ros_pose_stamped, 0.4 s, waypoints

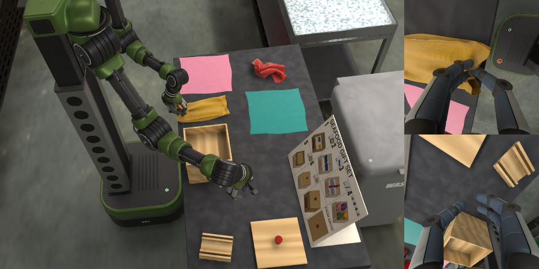R 511 -572 199, 0 0 -100, -81 -58 -1, 18, tips 0 -18 146, 12 17 147, -12 17 147. L 300 -30 20, 26 -1 -97, -97 -1 -26, 0, tips 0 7 146, 12 -5 147, -12 -5 148. Base. Camera 404 -1271 1566, -1 58 -81, 99 -8 -7
right_pose: {position: {x: 0.5106, y: -0.5723, z: 0.1986}, orientation: {x: -0.889, y: 0.457, z: -0.001, w: 0.002}}
right_gripper: {position: 0.0183}
right_thumb: {thumb_x: 0.0000, thumb_y: -0.0184, thumb_z: 0.1455}
right_index: {index_x: 0.0115, index_y: 0.0170, index_z: 0.1470}
right_middle: {middle_x: -0.0115, middle_y: 0.0170, middle_z: 0.1466}
left_pose: {position: {x: 0.3004, y: -0.0305, z: 0.0203}, orientation: {x: -0.704, y: 0.698, z: -0.095, w: 0.091}}
left_gripper: {position: 0.0000}
left_thumb: {thumb_x: 0.0000, thumb_y: 0.0071, thumb_z: 0.1463}
left_index: {index_x: 0.0115, index_y: -0.0046, index_z: 0.1474}
left_middle: {middle_x: -0.0115, middle_y: -0.0053, middle_z: 0.1477}
base: {forward: 0.0000, left: 0.0000, turn_left: 0.000}

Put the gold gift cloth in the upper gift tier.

right_pose: {position: {x: 0.5106, y: -0.5724, z: 0.1986}, orientation: {x: -0.889, y: 0.457, z: -0.001, w: 0.002}}
right_gripper: {position: 0.0189}
right_thumb: {thumb_x: 0.0000, thumb_y: -0.0186, thumb_z: 0.1456}
right_index: {index_x: 0.0115, index_y: 0.0169, index_z: 0.1470}
right_middle: {middle_x: -0.0115, middle_y: 0.0173, middle_z: 0.1467}
left_pose: {position: {x: 0.3024, y: -0.0320, z: 0.0280}, orientation: {x: -0.734, y: 0.667, z: -0.096, w: 0.086}}
left_gripper: {position: 0.0004}
left_thumb: {thumb_x: 0.0000, thumb_y: -0.0062, thumb_z: 0.1397}
left_index: {index_x: 0.0115, index_y: 0.0059, index_z: 0.1428}
left_middle: {middle_x: -0.0115, middle_y: 0.0065, middle_z: 0.1423}
base: {forward: 0.0002, left: 0.0000, turn_left: 0.000}
